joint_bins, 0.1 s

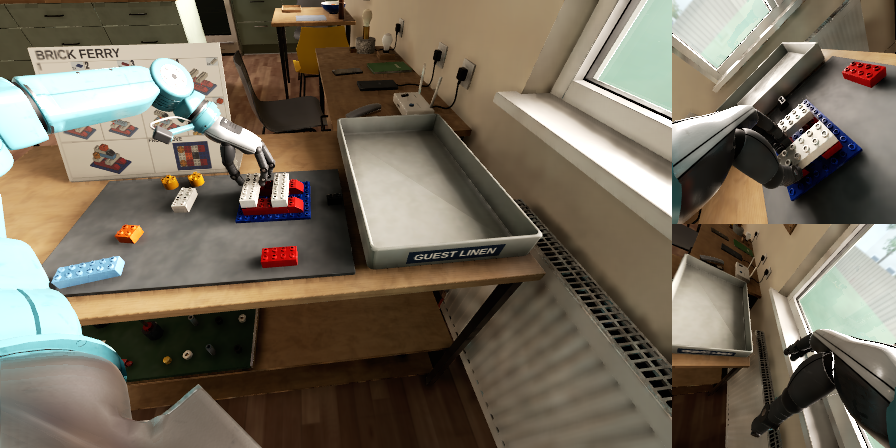R joints 145 34 -80 108 -84 100 -105, 465 -115 349, 0 0 -100, 100 0 0, 96, tips 15 -12 123, 21 106 124, 4 106 125. L joints -39 99 45 81 132 -63 -65, 503 479 61, -1 -4 -100, -63 78 -3, 30, tips 15 -21 124, 21 -66 126, 4 -67 125. Torso joints 172. Base. Camera 196 46 425, 58 40 -71, 56 -83 0

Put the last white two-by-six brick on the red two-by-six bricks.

128 128 128 128 128 128 128 255 128 128 128 128 128 128 128 128 128 131 127 129 129 126 125 131 89 128 129 128 128 127 128 128 128 128 128 128 128 128
